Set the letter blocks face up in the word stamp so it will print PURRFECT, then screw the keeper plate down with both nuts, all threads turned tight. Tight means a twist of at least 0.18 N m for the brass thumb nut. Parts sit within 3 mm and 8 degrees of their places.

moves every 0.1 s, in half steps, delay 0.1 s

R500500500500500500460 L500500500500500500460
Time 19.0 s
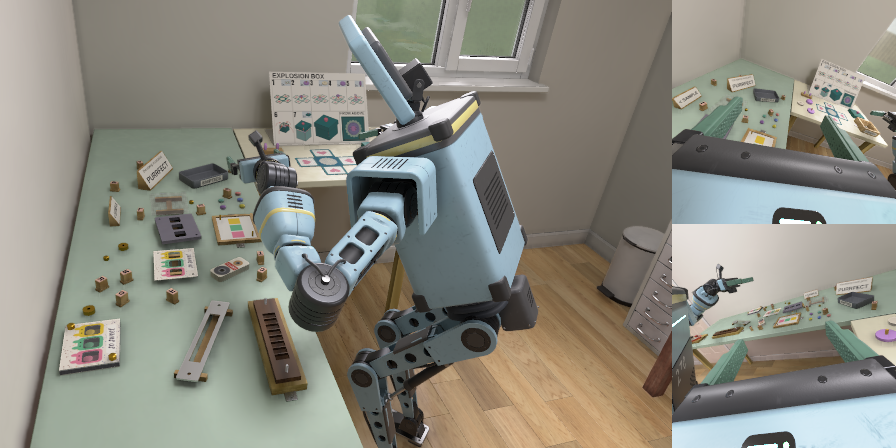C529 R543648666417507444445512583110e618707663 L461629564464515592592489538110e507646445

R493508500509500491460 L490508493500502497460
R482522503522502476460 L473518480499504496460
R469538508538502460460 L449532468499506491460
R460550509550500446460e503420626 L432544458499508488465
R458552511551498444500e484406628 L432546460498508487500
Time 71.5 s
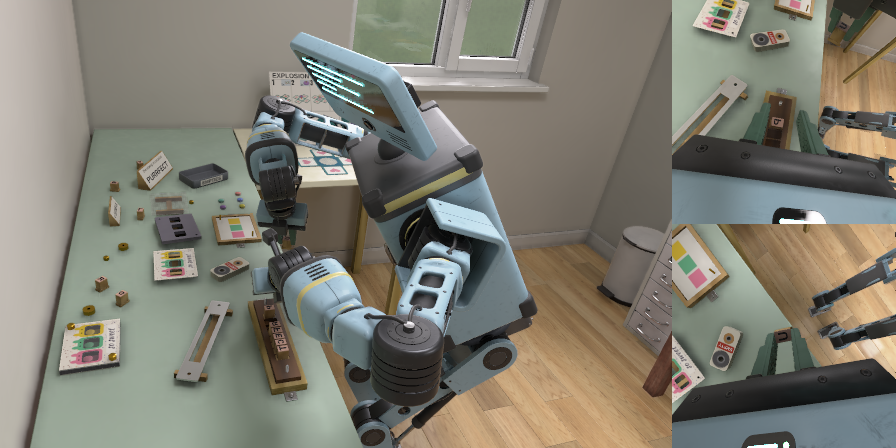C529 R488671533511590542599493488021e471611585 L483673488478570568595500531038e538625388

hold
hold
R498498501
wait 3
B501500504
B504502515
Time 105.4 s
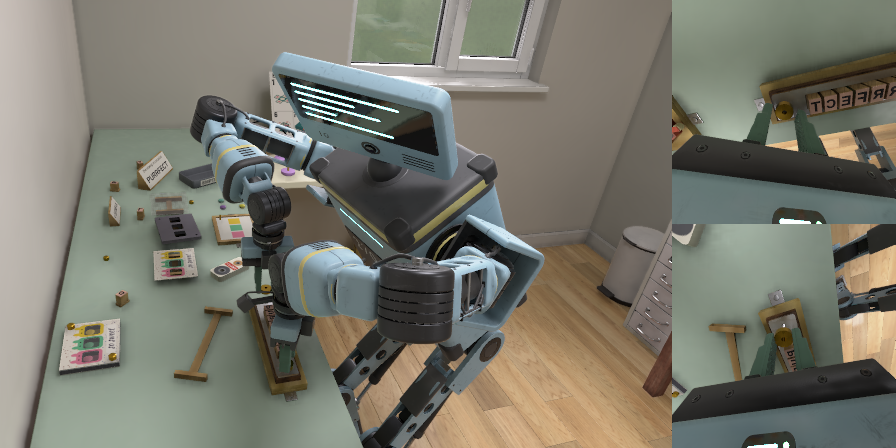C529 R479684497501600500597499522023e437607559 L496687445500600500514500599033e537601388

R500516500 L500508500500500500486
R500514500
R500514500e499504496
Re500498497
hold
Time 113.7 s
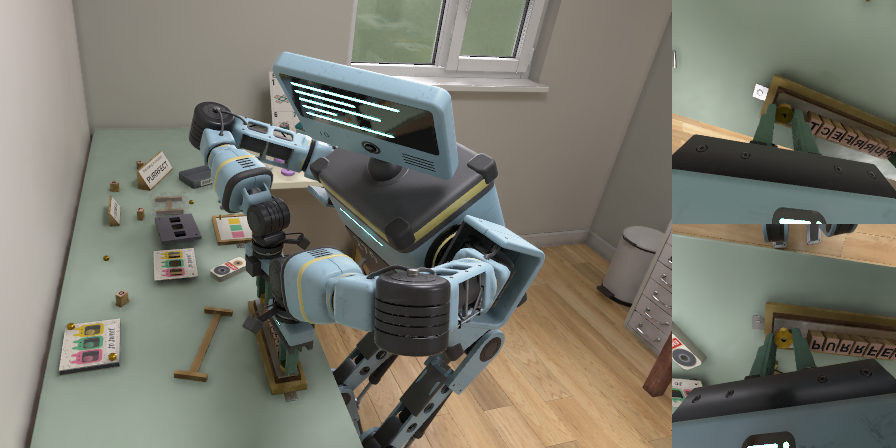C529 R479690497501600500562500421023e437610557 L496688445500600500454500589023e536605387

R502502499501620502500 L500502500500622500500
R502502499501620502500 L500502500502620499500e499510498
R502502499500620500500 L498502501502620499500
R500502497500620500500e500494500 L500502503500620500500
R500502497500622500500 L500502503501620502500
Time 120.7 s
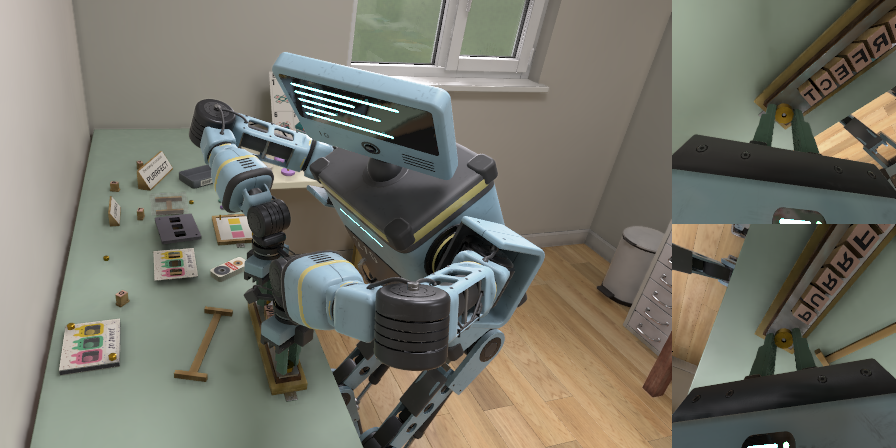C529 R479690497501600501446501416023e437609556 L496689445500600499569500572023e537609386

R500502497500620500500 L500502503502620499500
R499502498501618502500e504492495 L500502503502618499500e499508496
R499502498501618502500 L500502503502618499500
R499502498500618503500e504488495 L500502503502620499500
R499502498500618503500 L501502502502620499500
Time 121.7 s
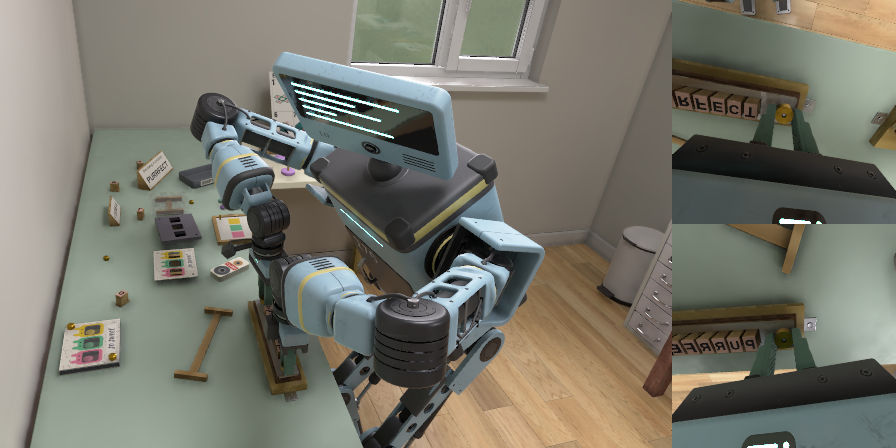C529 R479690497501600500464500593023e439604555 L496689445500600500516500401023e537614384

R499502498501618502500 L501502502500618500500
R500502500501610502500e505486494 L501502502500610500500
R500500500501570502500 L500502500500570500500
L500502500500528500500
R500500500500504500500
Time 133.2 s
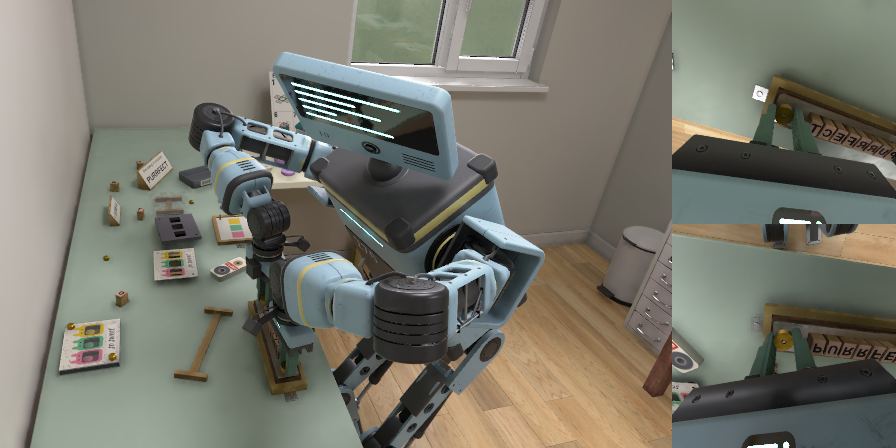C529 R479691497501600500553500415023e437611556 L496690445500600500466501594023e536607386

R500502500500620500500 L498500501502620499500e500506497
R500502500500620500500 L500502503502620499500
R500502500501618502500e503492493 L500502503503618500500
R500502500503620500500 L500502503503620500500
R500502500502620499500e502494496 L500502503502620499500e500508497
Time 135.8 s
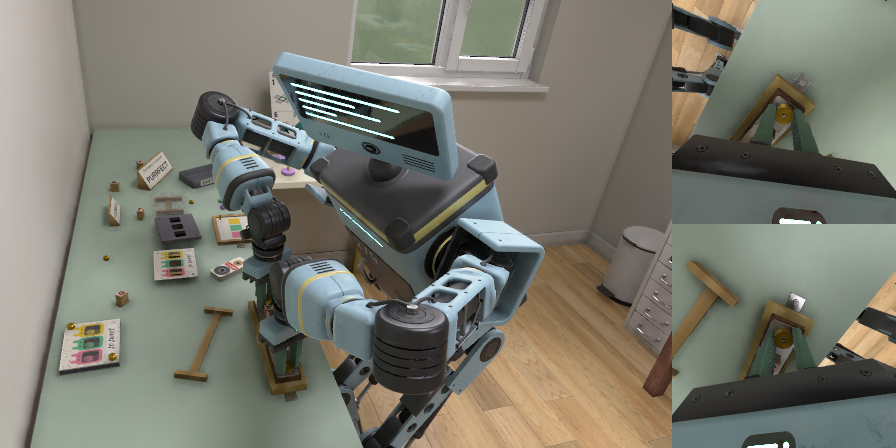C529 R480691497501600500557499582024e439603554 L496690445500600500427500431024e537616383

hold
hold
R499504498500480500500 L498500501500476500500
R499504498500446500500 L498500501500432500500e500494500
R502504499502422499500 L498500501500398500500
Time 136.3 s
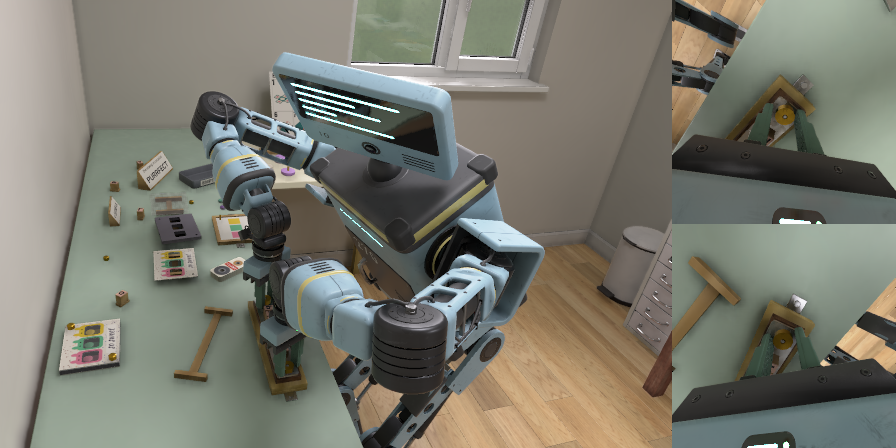C529 R479691497501600500548500588031e439604554 L496690446501600500437500422031e537616384

R503504500502414499500 L499500498500388500500e500490503
R503504500502414499500 L502500499500388500500
R506504501500414497500e499506498 L500498500500388500500
R506504501500412497500 L500500500500388500500
R504504502502412499500 L500500500500388500500e500492503
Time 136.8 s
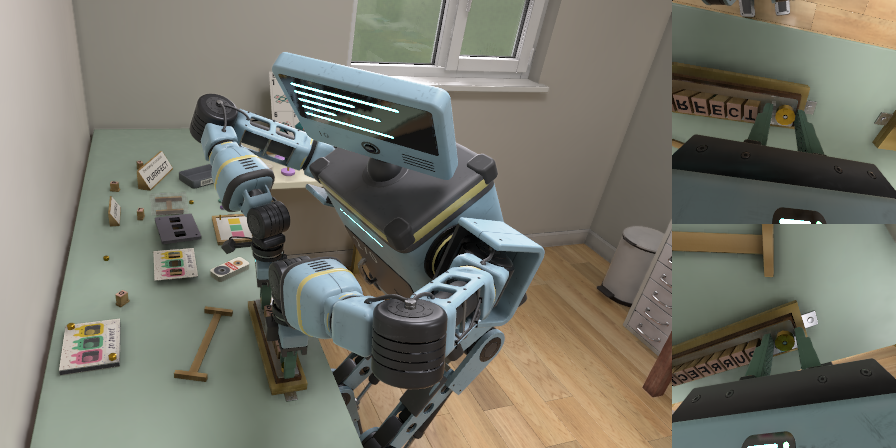C529 R479691497500600500474500597031e438605555 L496690445501600500535500406031e537614384

R504504502502412499500 L500500500500386500500
R504504502502414499500 L500500500500388500500e500492503
R502504503502430499488 L500500500500412500488
R504504505502464499500 L500500500498456501500
hold
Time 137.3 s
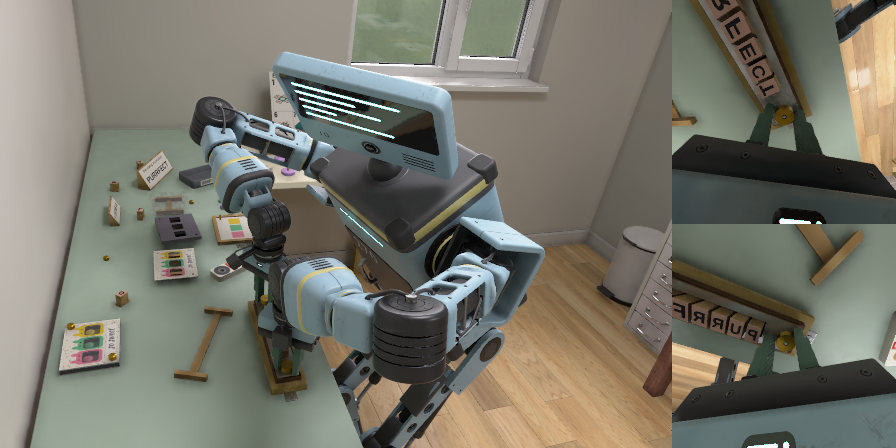C529 R479691497500600500419500558024e438607555 L496690445501600500595499470025e537613384

R504504502502496499500
R504504502502520499500 L500500500500526500500
R504504502502562499494e502494496 L500500500500570500493
R504504502500568500500 L500500500500602500500e500502500
R503504500500538500500 L501502502502612499504
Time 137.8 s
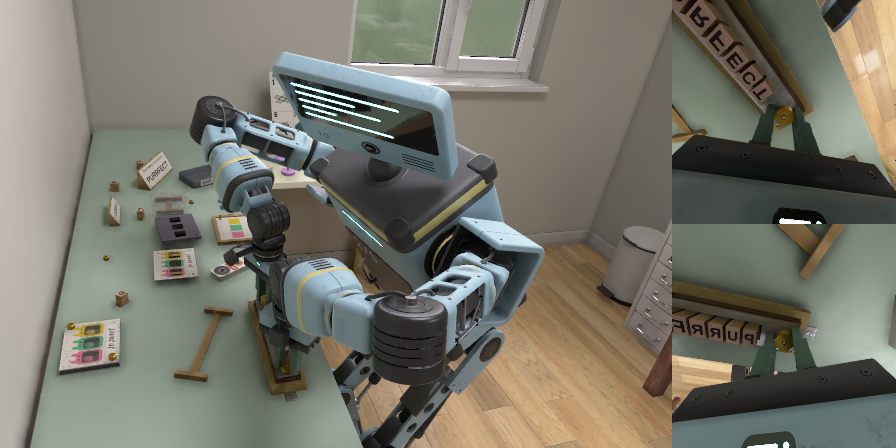C529 R479691497501600500436500577023e438606555 L496690445500600500581500442024e537613384

L501502502502614499500
L500502500500614500500e500506497
L498500501500588500500
L498500501500544500504
hold
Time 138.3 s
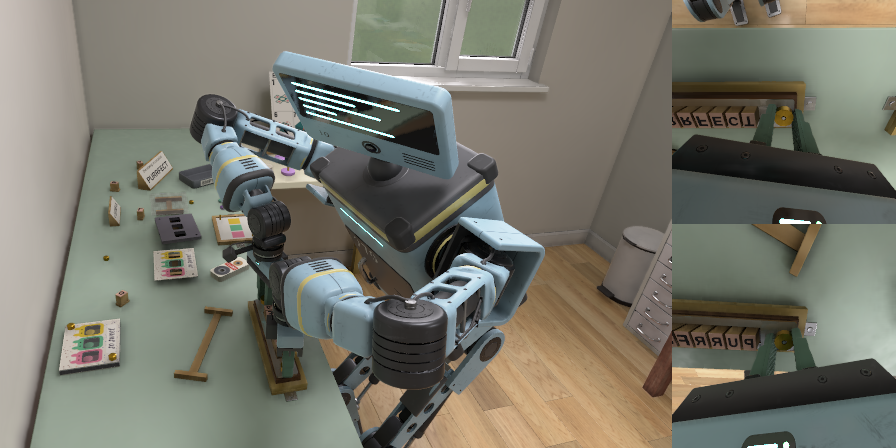C529 R479691497500600500444500583023e438605555 L496690445501600500508500400023e537614384

hold
hold
hold
R503504500502544499500 L500500503501544502500
R503504500502580499500 L500500503501578502500
R503504498500562500500 L500500503500560500500e498498501
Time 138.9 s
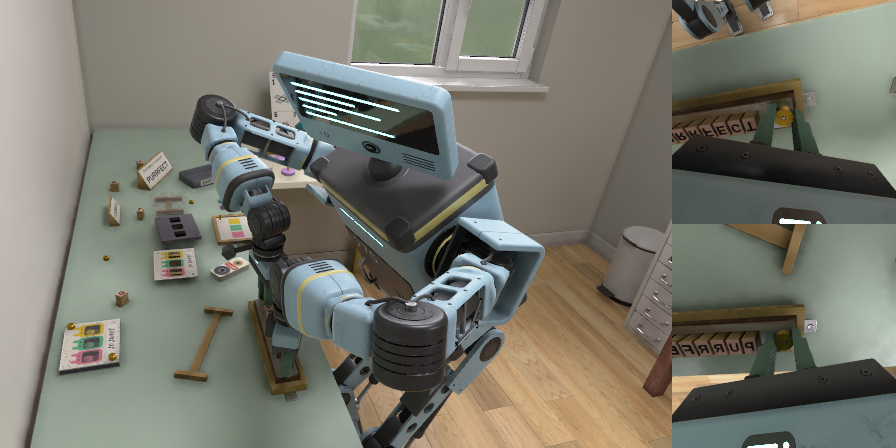C529 R479691497501600500461500592023e438605555 L496690445500600500483500402023e537615384

R503504498500526500500 L500500503500526500500
hold
hold
R502504499500544500500e500494497 L500500503502544499500
R502504499500580500500 L500500503502580499500
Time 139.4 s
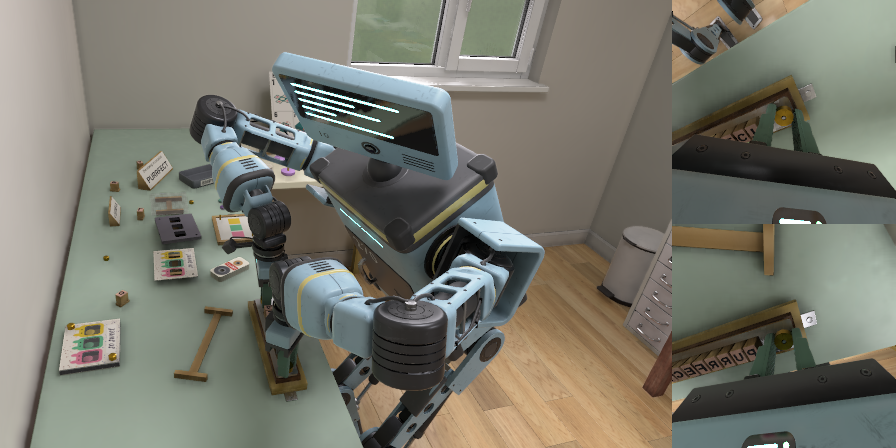C529 R479691497500600500482500598024e438606555 L496690445500600499462500407024e537615384

R500504497500562500500 L501500502502562499500
R499504498
R497504500500506500492
L501502504500502500500
R497504500500502500504 L501502504500502500504
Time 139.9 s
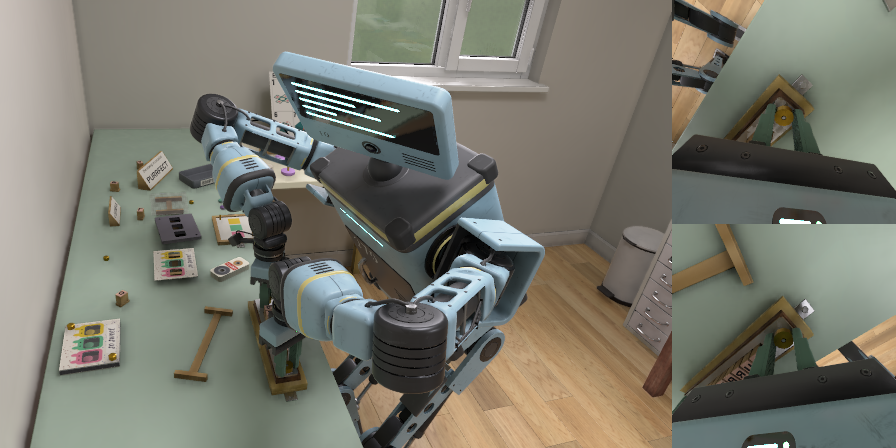C529 R480691497501600500517500599024e438605555 L496690445501600500432500426024e537616384

hold
hold
R499504498500500500510 L501502502503498500510
R499504498500500500508 L501502502503498500508
L500500500500500500500
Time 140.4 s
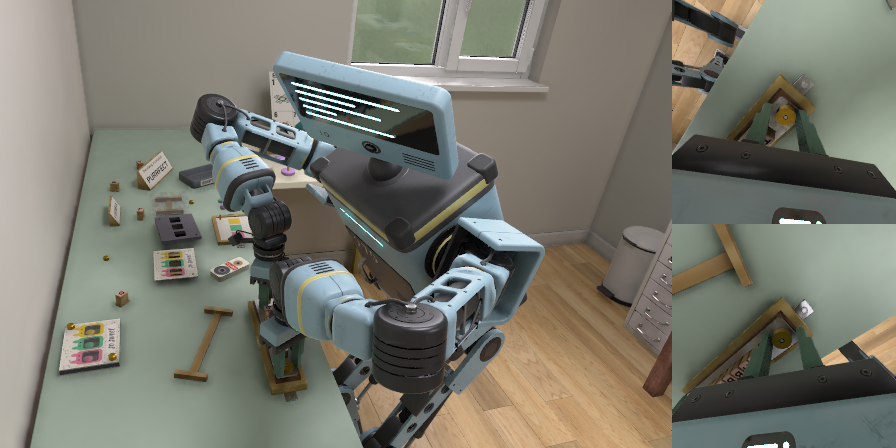C529 R480691498501600500518500598034e438605555 L496690446500600500432500427034e537616384

R499504498
R499492498e504490499 L498488501500496500500
R499472498e507478507 L499468498500488500500
R494444505e510468527 L500442490500482500500
R482420516e513462555 L501420474500476500500
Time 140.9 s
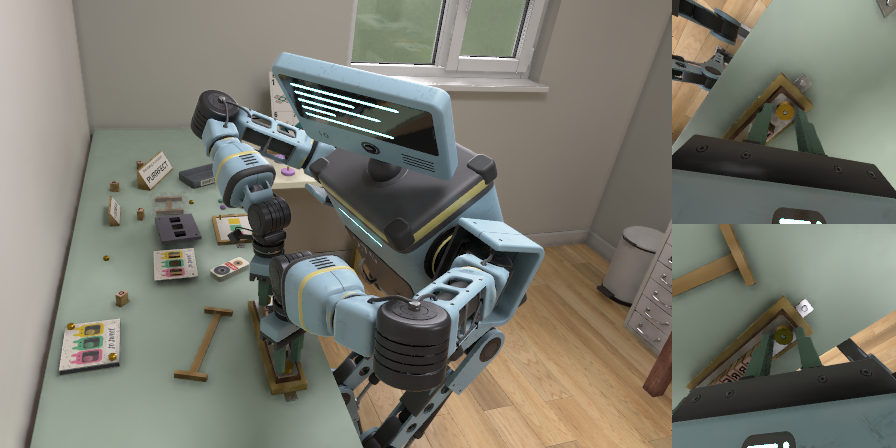C529 R479687497501600500518500598032e439603555 L496686445500600500436500423032e537614384

R464418529502500499517 L504418455500474500517
R449432539e506498587 L509432437499478498500
R448450540e502520580 L507452435499484498500
R461468531e502518558 L505470449500488500500
R477484519 L502484469
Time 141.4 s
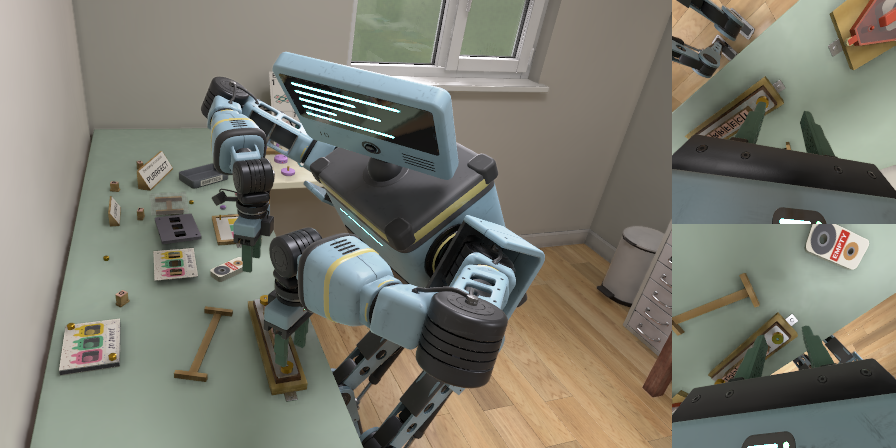C529 R470670505501600500518500598049e441599575 L497669433500600500451500413049e551607379

R490494507 L501494487
hold
L500500500
hold
hold
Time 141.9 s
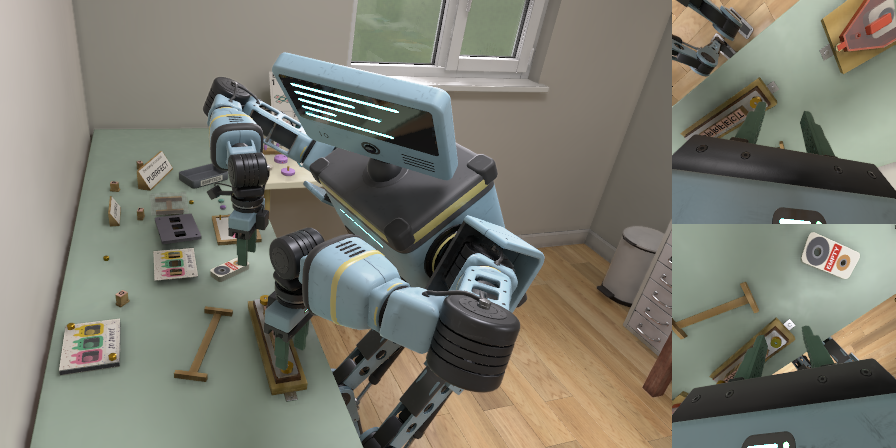C529 R467668507501600501518499598049e441600579 L498667429500600500453500412049e554607378

hold
hold
hold
hold
hold
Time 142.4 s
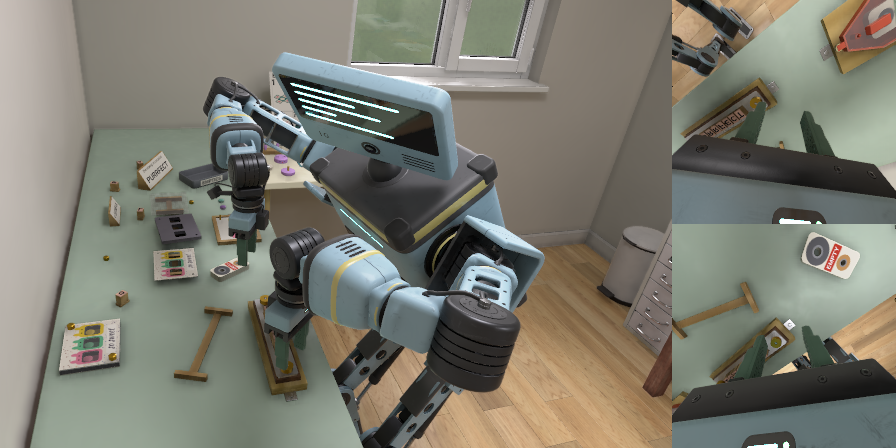C529 R467668507501600501518499598049e441600579 L498667429500600500453500412049e555607378

done
